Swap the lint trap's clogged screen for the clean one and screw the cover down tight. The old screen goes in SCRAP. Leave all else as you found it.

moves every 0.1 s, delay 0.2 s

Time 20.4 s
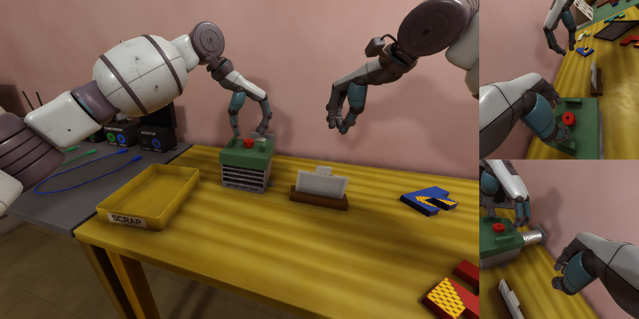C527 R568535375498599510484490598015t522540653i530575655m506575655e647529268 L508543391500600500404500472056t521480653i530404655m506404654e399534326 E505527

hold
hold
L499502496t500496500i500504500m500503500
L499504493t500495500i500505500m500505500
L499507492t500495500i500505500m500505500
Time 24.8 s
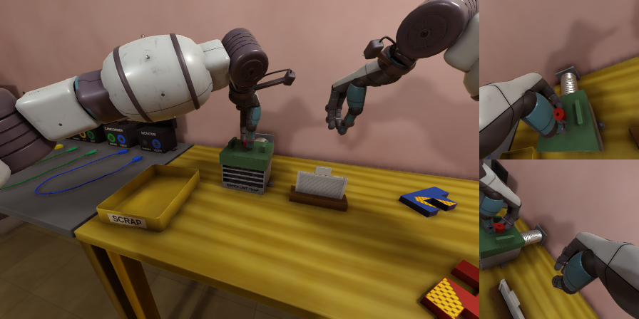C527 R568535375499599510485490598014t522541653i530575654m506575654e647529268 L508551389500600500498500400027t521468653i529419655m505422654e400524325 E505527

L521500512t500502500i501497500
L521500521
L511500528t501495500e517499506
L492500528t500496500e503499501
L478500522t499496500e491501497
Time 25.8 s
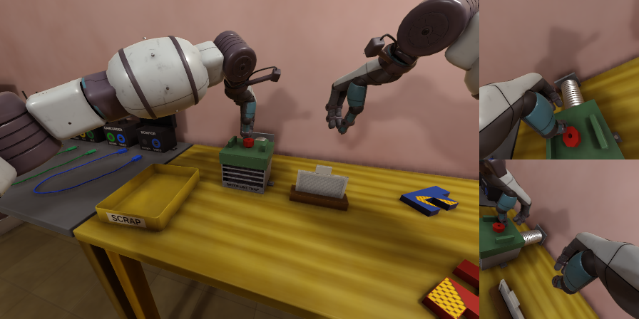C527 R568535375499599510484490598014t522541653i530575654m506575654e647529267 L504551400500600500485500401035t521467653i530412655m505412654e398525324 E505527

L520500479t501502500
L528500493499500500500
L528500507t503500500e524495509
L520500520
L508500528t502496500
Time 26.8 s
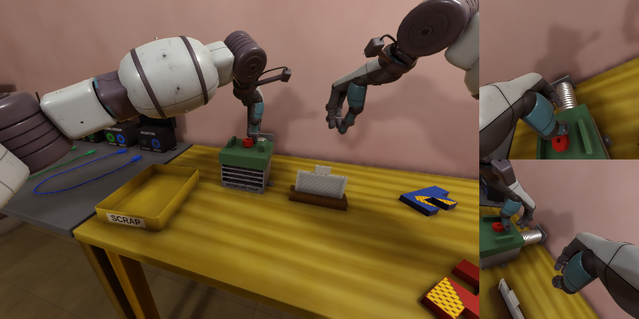C527 R568535375498599510485490598014t522541653i530575654m506575654e647529268 L510551402500600499485499401036t526468653i530412655m505412654e403525326 E505527

L491500471t496507501
L508500472t499507501
L519500480
L527501493t502501500
L527500507
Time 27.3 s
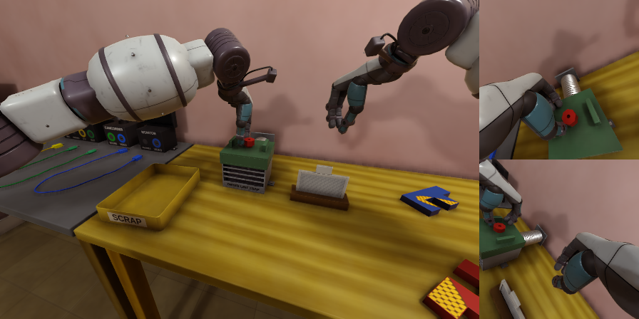C527 R568534375499599510484490598014t522541653i530575654m506575654e647529268 L504550393500600500485500401039t519472653i530412655m505412654e396525323 E505527

L520500520t502498500e525496509
L508500527t502496500e516496505
L492500527t501495499
R499500500 L479501521t499495499
L471501508
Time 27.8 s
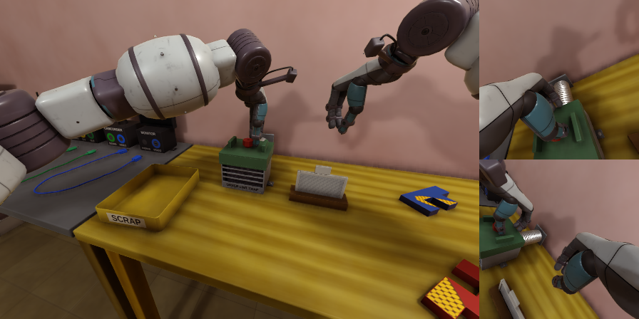C527 R568535375499599510485490598014t522541653i530575654m506575654e647529268 L514551397500600499485499401043t523475654i530412655m505412654e406524327 E505527

L469501495t494501500
L478501480t494505501
L490501471t496507501e479499491
L507500471t498507501
L519500479t500505501
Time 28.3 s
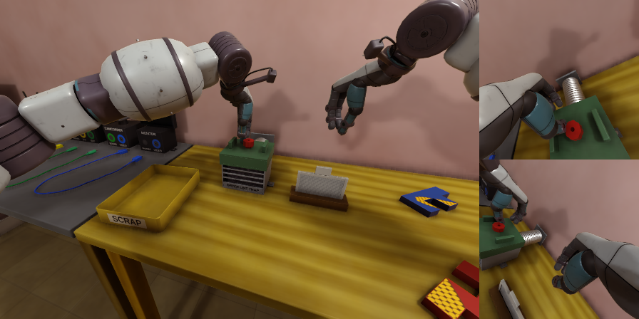C527 R568535375499599510484490598014t522541653i530575654m506575654e647529267 L503551399500600499485500401034t521467652i530412655m505412654e398527324 E505527

L527499494t502502500
L527500507t502500500
L520500520t503497500
L508501527t502496500
L492500528t501495499e503500501
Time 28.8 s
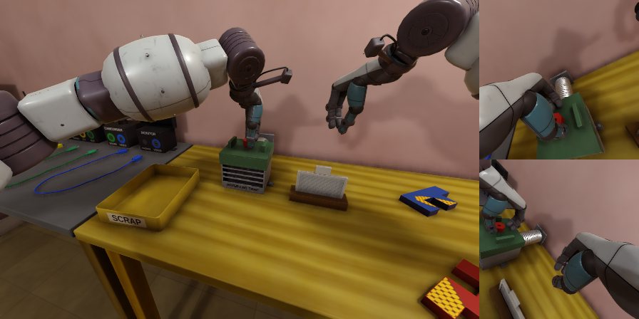C527 R568535375499599510485490598014t522541653i530575654m506575654e647529268 L513551392500600500485500401043t520476653i530412655m505412654e405525327 E505527

L479500522t499495499e491501497
L470499508e478501492
L469501493t495500500
L478501479t495504501
L491501471t497506501
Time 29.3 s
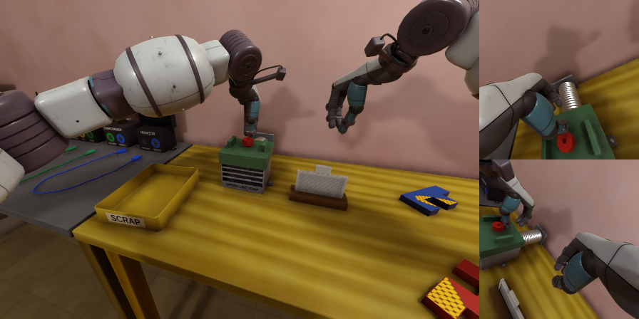C527 R568535375498599510485490598014t522541653i530575654m506575654e647529267 L506550401500600499485499401033t524466652i530412655m505412654e400525325 E505527

L507500472t499507501
L520500479e506496502
L528500493t501502500e519493507
L528500507t502500500
L520500520
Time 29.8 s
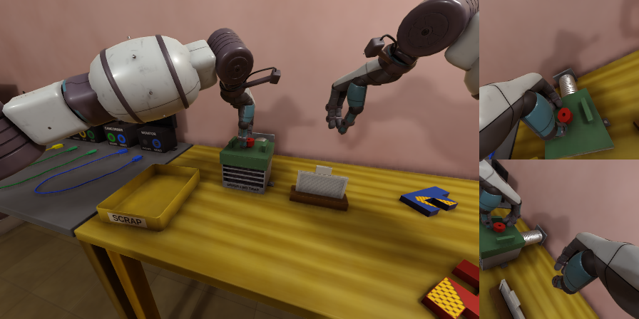C527 R568535375499599510485490598014t522541653i530575654m506575654e647529268 L507551390500600500485500401041t519474653i530412655m505412654e399525325 E505527

L508501528t502497500
L492500528t501496500
L479500522
L470499508t498497500e478500492
L468500494t495500500
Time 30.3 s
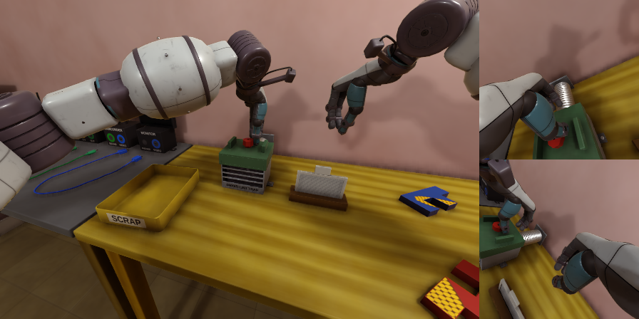C527 R568535375498599510485490598014t522541653i530575654m506575654e647529268 L513551399499600499485499401041t524473654i530412655m505412654e407525327 E505527

L476500479t494504500
L489501470t496507500
L507500471t498507500
L519500477t500503500
L517500487t501500500
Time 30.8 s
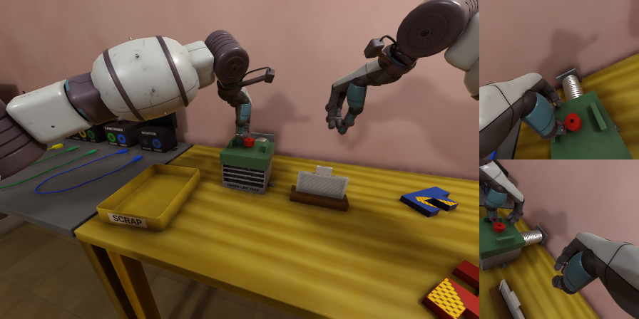C527 R568535375499599510484490598014t522541653i530575654m506575654e647529268 L502551394500600500485500401039t520471653i530412655m505412654e396526323 E505527

Lt502499500
hold
hold
L500500500
hold
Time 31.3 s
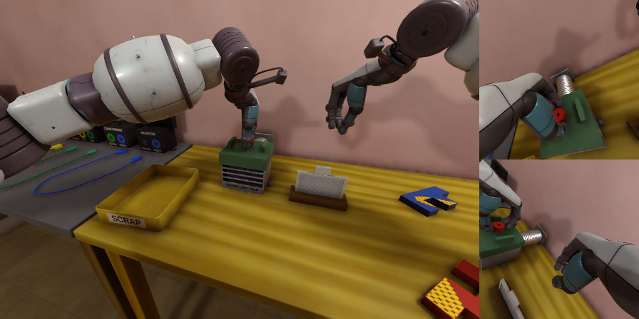C527 R568535375499599510485490598014t522541653i530575654m506575654e647529268 L507551389500600500485500401040t521472653i530412655m505412654e398526324 E505527

hold
hold
L500500498i500501500m500501500
L501499497t500496500i500505500m500504500
hold
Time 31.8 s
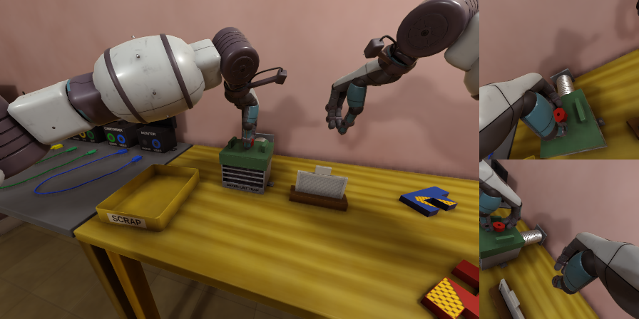C527 R568535375499599510485490598014t522541653i530575654m506575654e647529268 L507551389500600500485500401040t521472653i530412655m505412654e398526324 E505527

Lt500496500i500505500m500504500
Lt500497500i500505500m500504500
Lt500497500i500505500m500504500
Lt500497500i500505500m500504500
Lt500501500i500499500m500504500
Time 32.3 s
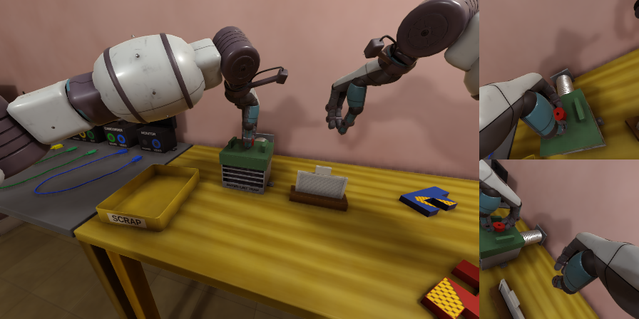C527 R568535375499599510485490598014t522541653i530575654m506575654e647529268 L507551388500600500485500401030t521468653i530418655m505417654e398526324 E505527

Lm500504500
Lm500504500
Lt500496500i500504499m501500500
L500500500500499500500t501489498i500509498m501502499
L500499499500494500500e502494500
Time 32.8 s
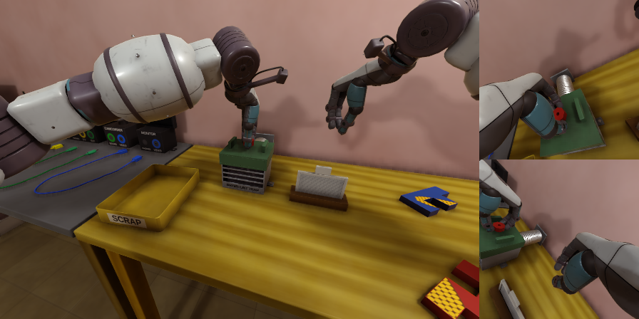C527 R568535375499599510485490598014t522541653i530575654m506575654e647529268 L507551388500600500485500401027t521468653i530419655m505423655e398526324 E505527

L501498500500489500500t501489497i500508498m500503498
L501496500500486500500t501488497i499509497m500504498
L500494500500486500500t502486497i499511497
L500494500t503484496i499511497m500505498
L500494500501497501500t503481495i500513496m500505498
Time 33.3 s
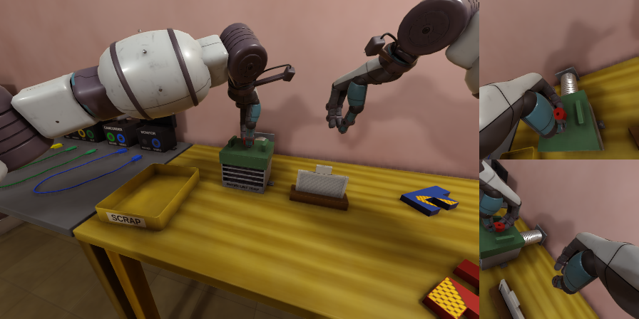C527 R568534375499599510484490598014t522541653i530575654m506575654e647529268 L507550388500600499500499400023t520466653i530421654m506423654e400523324 E505527

Lt503480494
L500495499500499500500t503479494i500514496m501506498
Li499514496
L500495500
hold
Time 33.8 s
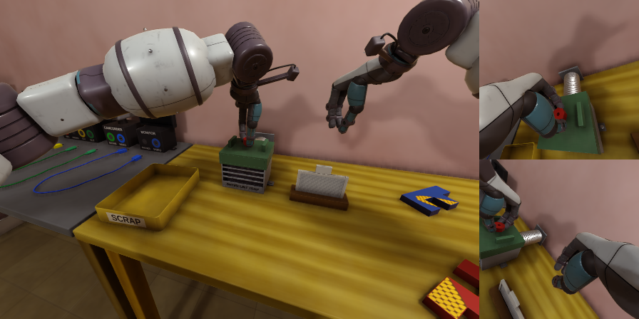C527 R568534375499599510485490598014t522541653i530575654m506575654e647529267 L507549388500600500506500400022t521465653i531422655m506424654e402522325 E505527

hold
L500498499500506500500t502484496i499510497m500504499
L500501499500511500500t501494499i500504499m500501500
L500501499500509500500t500501500i500499500m500499500
hold
Lt499501500m500499500
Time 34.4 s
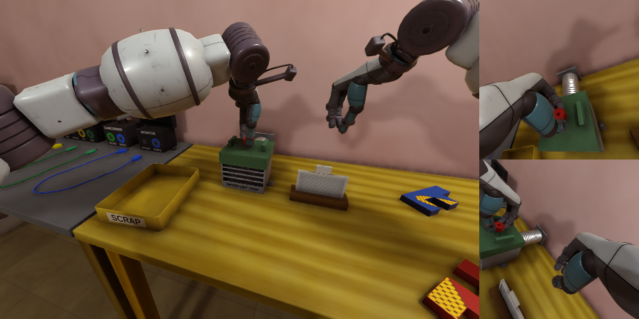C527 R568534375499599510485490598014t522541653i530575654m506575654e647529268 L507549388500600500497500400023t522466653i531422655m506424654e400523325 E505527

L500501500500501500500t500501500i500500499m500499500
L500502500500506500500t500503500i500498500m500497500
L500503500500510500500t500507500i500492500m500491500e492502497
L500503500500508500500i499491500m500488500
Lt500503500i499494500m500492500
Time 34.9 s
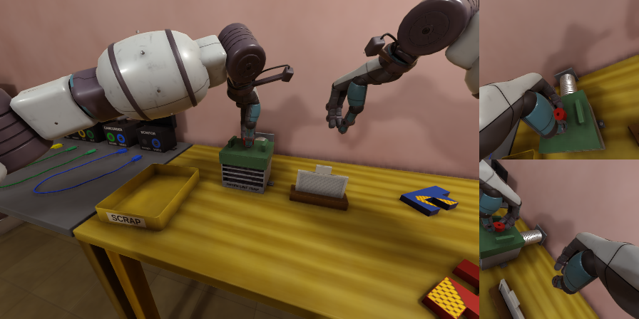C527 R568534375498599510485490598014t522541653i530575654m506575654e647529268 L507550388499600500490500401029t521469653i531419655m506420654e398524324 E505527

Lt500499500m500498500
hold
Li500501500
hold
hold
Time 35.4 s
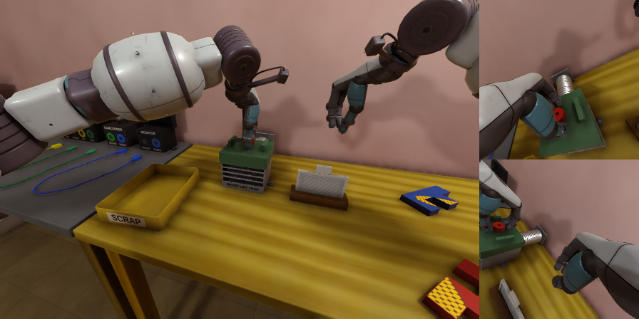C527 R568534375499599510485490598014t522541653i530575654m506575654e647529268 L507550388500600500485500401040t521472653i530412655m506412654e398524324 E505527

L499500501
L501501503
L511501508
L521501513
L520500521
L509500528500500500500
L492500528t500496499e503501501
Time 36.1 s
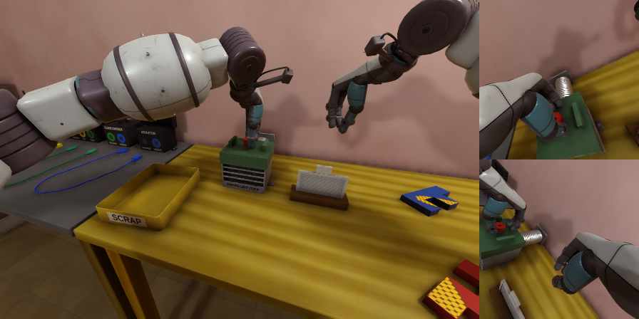C527 R568534375499599510484490598014t522541653i530575654m506575654e647529268 L513550392500600500485500401042t521475654i530412655m506412654e405524327 E505527

L478500521t499496499e489501496
L470499508e478501492
L469500493t495501500e473502490
L478501479t494506501
L491500471t497507501
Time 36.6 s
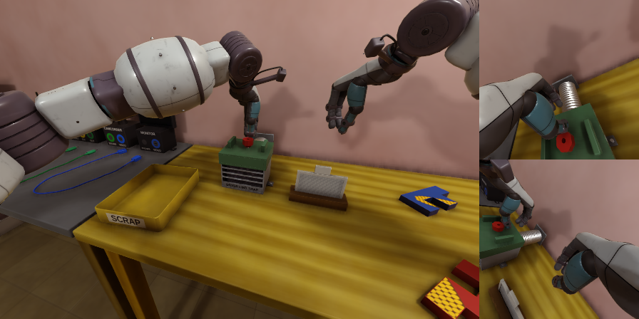C527 R568535375498599510485490598014t522541653i530575654m506575654e647529268 L508551402499600499486499401033t525465652i530412655m506412654e403525326 E505527

L507500473t500504501
L519499480t501502500
L527500493t502500500
L528500506e524495509
L520500520e523494508
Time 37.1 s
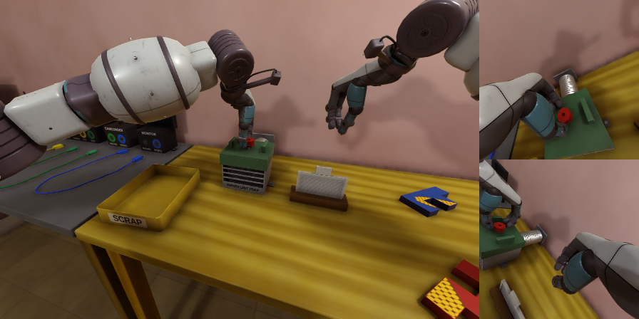C527 R568535375499599510485490598014t522541653i530575654m506576654e647529268 L507551390500600500485500401041t520474653i530412655m506412654e399526325 E505527

L508499528t501497500
L492500527
L479500521t499498500
L471500507t498500500
L469501494t496503500
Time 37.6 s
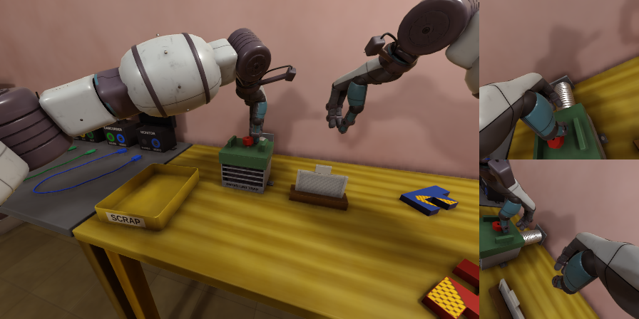C527 R568534375498599510485490598014t522541653i530575654m506576654e647529268 L512550400499600500485499401038t524470653i530412655m506412654e405524327 E505527

L478501479t496506501e473500489
L490500470t498507501
L507498471t500503500
L518501478t501500500
L516501488
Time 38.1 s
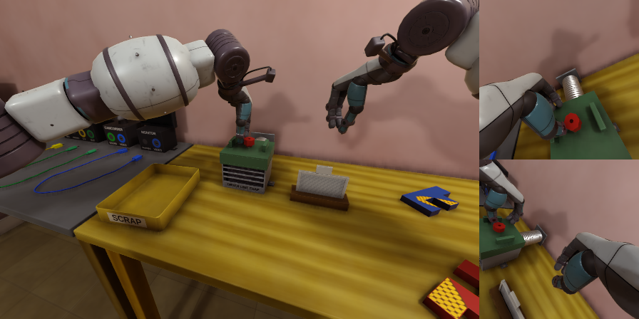C527 R568534375499599510484490598014t522541653i530575654m506576654e647529268 L502550395500600500485500401039t520472654i530412655m506412654e396525323 E505527

hold
hold
L499499500
hold
hold
